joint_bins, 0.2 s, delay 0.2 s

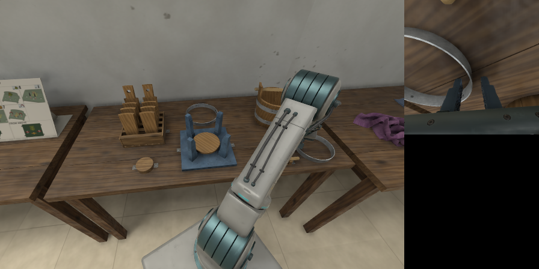R joints 71 43 -5 94 18 19 -36, 248 -618 36, 16 -39 -91, 81 58 -10, 30. Torso joints 465. Base. Camera -7 108 678, 60 -36 -71, -52 -85 0

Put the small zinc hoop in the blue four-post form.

128 130 128 127 128 127 128 69 128 128 128 128
